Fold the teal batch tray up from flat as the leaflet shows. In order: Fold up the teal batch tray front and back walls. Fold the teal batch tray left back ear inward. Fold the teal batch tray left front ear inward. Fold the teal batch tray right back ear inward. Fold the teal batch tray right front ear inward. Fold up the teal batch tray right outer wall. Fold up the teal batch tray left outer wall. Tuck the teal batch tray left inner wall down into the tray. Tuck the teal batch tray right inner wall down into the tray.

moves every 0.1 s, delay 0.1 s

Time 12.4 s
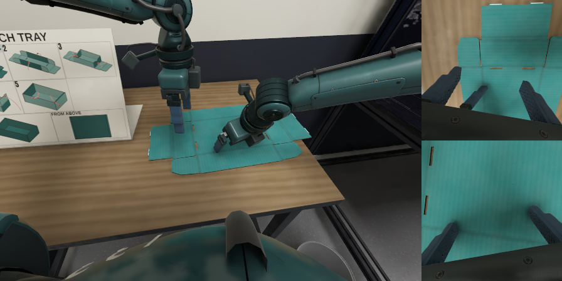C545 R517589338479590537588500548110e592508293 L483566337500600495497505600090e420491304 E508546

R502502486 L497516507500488500500e498512508
hold
R501502498
hold
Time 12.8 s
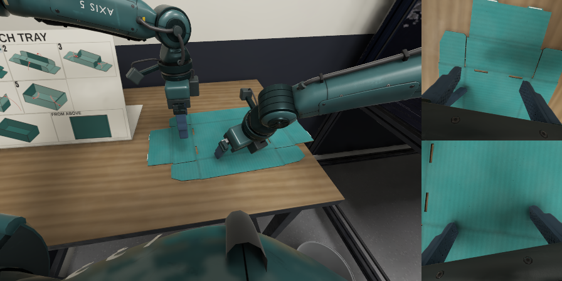C545 R517589335480591537587500548110e593507292 L482571339501600495487506599090e419494306 E508546

hold
R501503496
R502503493499502500500
R503503487499503500500
R504503483499504500500
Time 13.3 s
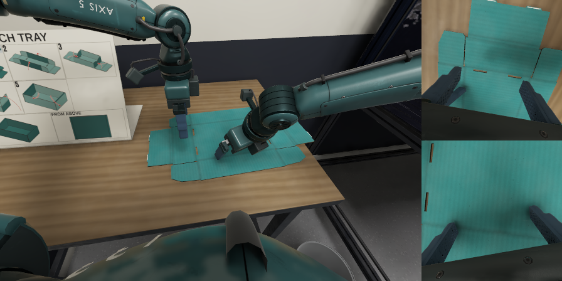C545 R518589333480591537588500547110e594507292 L482571339501600495487505599090e419494306 E508546

R505503480499505500500
R506503480499505500500
R504503487
hold
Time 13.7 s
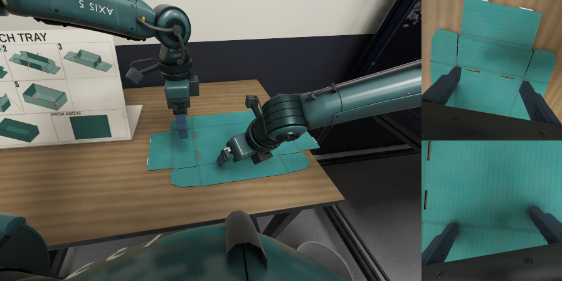C545 R520589326482590539591500542110e595506290 L482571339501600495487505599090e419494306 E508546

hold
hold
R500489499499501500480 L509503512
R500477499498498499500 L518506524500499500500
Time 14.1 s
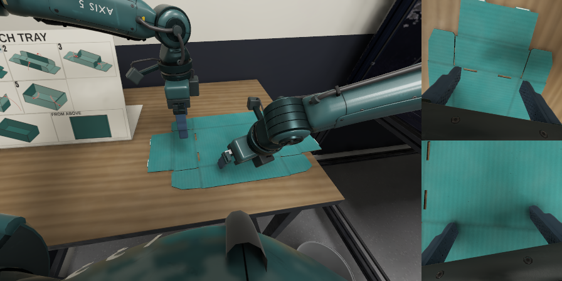C545 R520588325483591538591500541105e596505290 L483571341501600495487505599090e420495307 E508546

R497478497498486495500e500485492 L522508530
R494491491497473491500e496491497 L521508530500499500500
R492498488496466489500 L520508530
R493499488495465488500 L521509530500499500500
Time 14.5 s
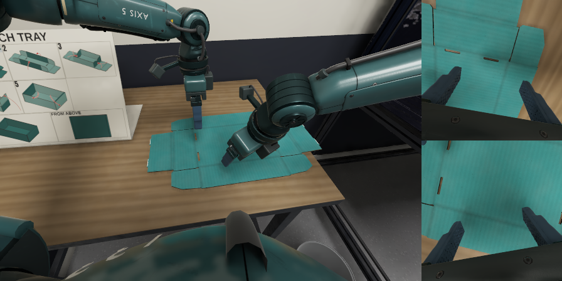C545 R518582322482594530577494563090e595501288 L491573352501600494485506599090e430499312 E508546

R493499488495465488500 L521510529
R493499488495465488500 L521511528
R493499487496465488500e486501509 L520513528501499500500
R493498488496465488500e483499509 L518514526
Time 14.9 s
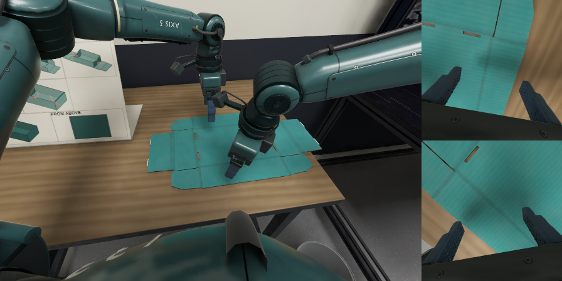C545 R516581317488598515535490593090e592502290 L500578364501600494485506599090e443507317 E508546

R493498488495465489500e482500509 L511509516
R493498489495467489500
R495499492498479493500
hold
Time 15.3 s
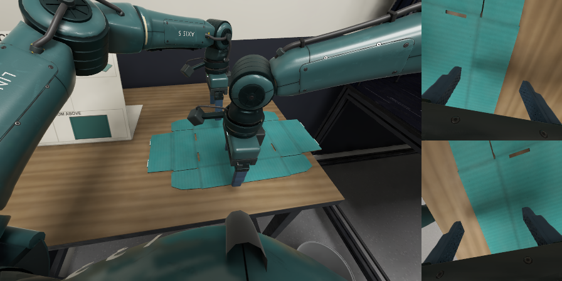C545 R513581312499600505486495599090e584503294 L503581370501600494484506599090e452513319 E508546

R501500500500499500500
hold
hold
R500509501 L500510499
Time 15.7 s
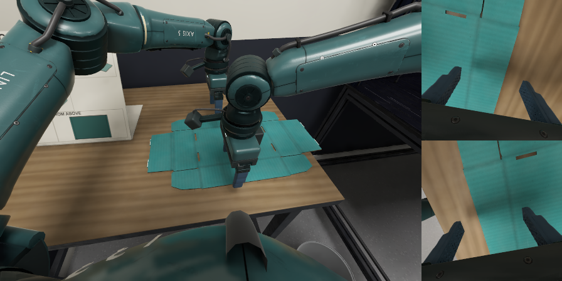C545 R513581312499600505484495598090e583503295 L503581370501600495484505599090e451513319 E508546

R500518502 L501518498
R499521503 L501521497
R499517503 L501516497
R500513502 L500513497
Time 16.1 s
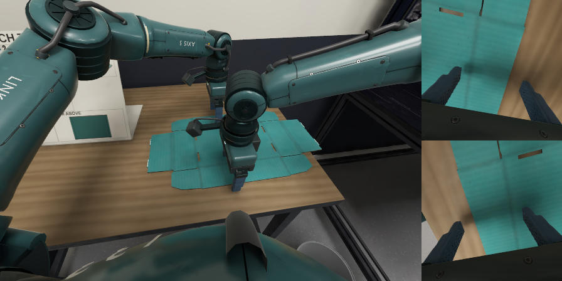C545 R512587313499600505484495599090e582506296 L504588369501600495484505599090e451515320 E508546

R500510502 L500510497
R500506501 L500506498
R500503501
hold
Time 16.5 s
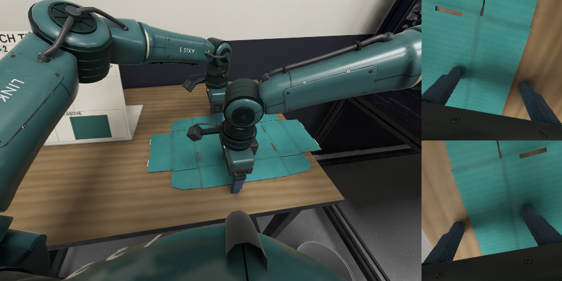C545 R512590314499600505484495599090e582508298 L504591368501600496484504599090e451517320 E508546

hold
R499503508 L501504493
R498503514e495499501 L502505486
R497502519503500501500e495500501 L503504482497500500500
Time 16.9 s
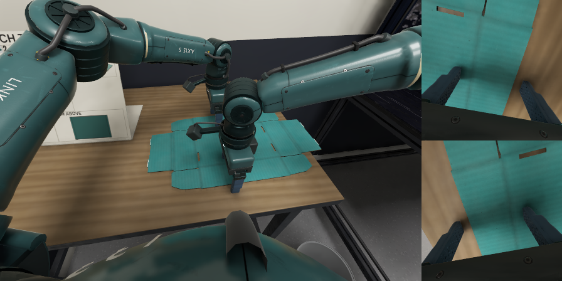C545 R512590315499600503484497599092e581509298 L504591367501600497484503599091e450516320 E508546

R497501518504500501500 L502503483e498495499
R498500513502500500500 L502502487498500500500e498493498
R498498513500500500500 L502500487499501500500
R499497513498501500500 L504499486501501500500
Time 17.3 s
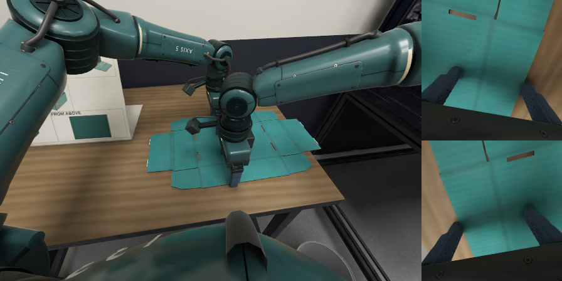C545 R512590318500600500483500599094e579509299 L504590364501600500483500599094e448512319 E508546

R499497514498501500500 L504499486502501501500
R499498514500501500506 L504501486500501500505
hold
hold
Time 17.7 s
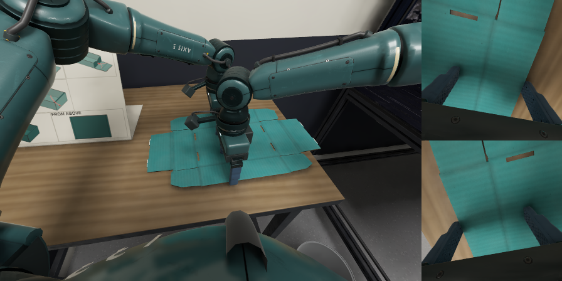C545 R511589318501600494483506598094e578510300 L504589364500600507483493598095e447509318 E508546

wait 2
R499499513503501501500 L504503486496501500500
R499497513 L504502487
R499494514505501501500 L504498486494501500500
R499490515508501502500 L505495484491501499500
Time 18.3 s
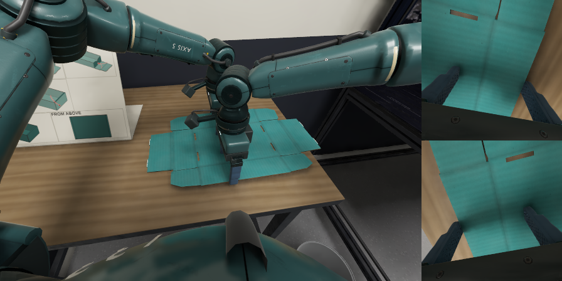C545 R511589318502600493483508598095e578511300 L504589364499600508483492598095e447508318 E508546

R499488515510501502500 L505493484490501499500
R499487515510501502500 L505494485489501499500
R499487514510501502500 L504495485489502499500
R499487514510501502500 L504495486490502499500
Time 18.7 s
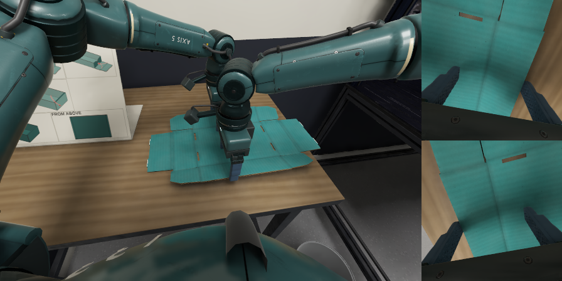C545 R511585319501600499483501599094e579508299 L504584363500600501483499598094e447508318 E508546

R499488514509501502500 L504494486491501499500
R499490512 L504495488492501499500
R501498501 L502502498
R503507491503501501500e505495496 L500509508496501500500
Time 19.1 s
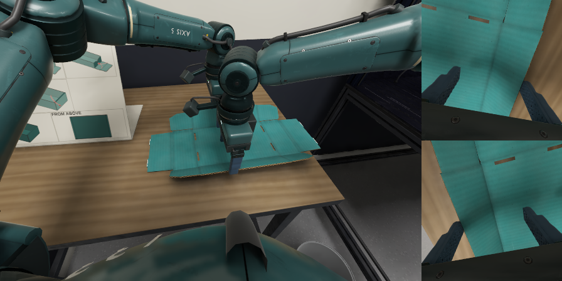C545 R511580321499600505483495599092e580505297 L504581361501600495483505598092e447508318 E508546

R503515487501500500500 L500516512499501500500
R502518488498500500500 L498518512
R500516497 L500516502
R499510508 L502510493
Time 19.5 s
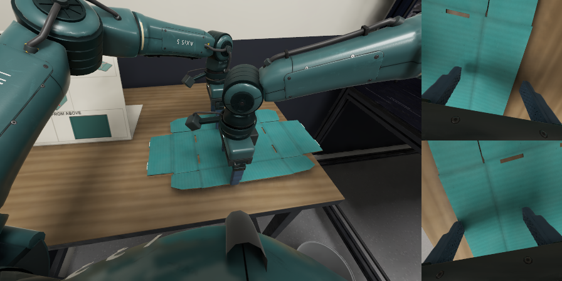C545 R512586316499600505484494599090e581506297 L504587365501600494484506599090e449513319 E508546

R498500513501500500500 L502499487
R498492513 L501492487
R499492508 L501492492499500500500
hold
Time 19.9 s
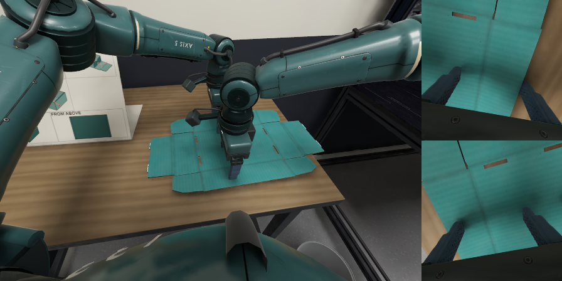C545 R511586321499600506484494599090e580507298 L505587360501600494484506599090e448512319 E508546

hold
hold
hold
hold
R502497491501499500500 L500500501500499500500
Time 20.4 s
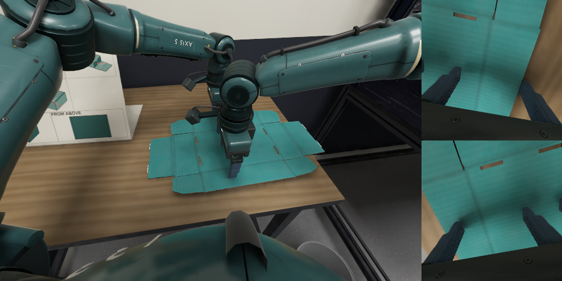C545 R511585321499600506484494599090e580507298 L505586360501600493484507598090e448511319 E508546

R505494481500498500500 L499500502500498500500
R506496476499498500500e508491493 L499501503501498500500
R505501477 L499503505
R503507484 L499505505501500500500
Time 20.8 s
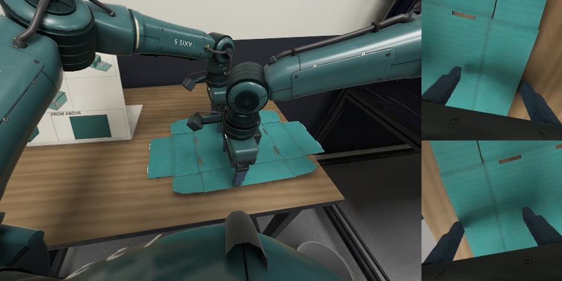C545 R513584314499600506482494598090e583505296 L505586361501600494482506598090e448511319 E508546

R501511492499500500500 L499507503
R500512500 L500507501
R499509505 L500506498
R499504509 L501502493
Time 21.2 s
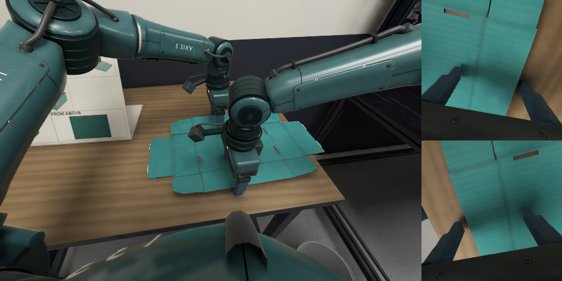C545 R514588311499600505482495598090e583506296 L504589362501600494482506598090e448513319 E508546

R498500511 L502499489
R498494512501500500500 L502493487e498489497
R497489514502500500500 L502490486498500500500e498488496
R498491514 L503494486
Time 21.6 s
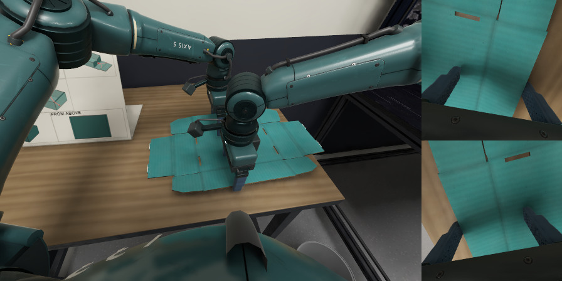C545 R513587315499600504482496598093e582506297 L505586359501600496482504598093e447509318 E508546

hold
R499500510
R499500510504501501507 L502505492496501500507
hold
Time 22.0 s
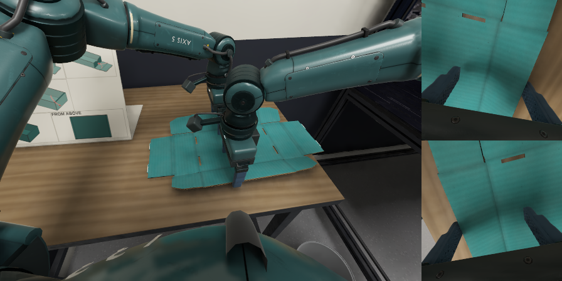C545 R513586315500600503482497598093e582506297 L505585359501600497481504598093e446508318 E508546

hold
R499493510507500501490 L503499490496501500490
R498486512511500502500 L503493489
R498482513515501503460 L503490487494501500460
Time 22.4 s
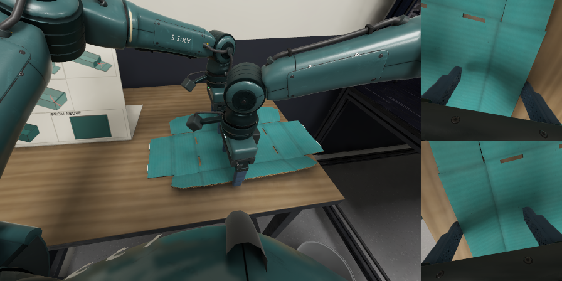C545 R513584315499600506481494598088e582506297 L505584358501600496481504598086e446508318 E508546

R498484514518501504460e504481489 L503491487493501499460
R499487516520500504460e503481488 L503494486491501499460
R499489514520500503460 L503493486490501499460
R498491513519500503461 L503494486490500499462
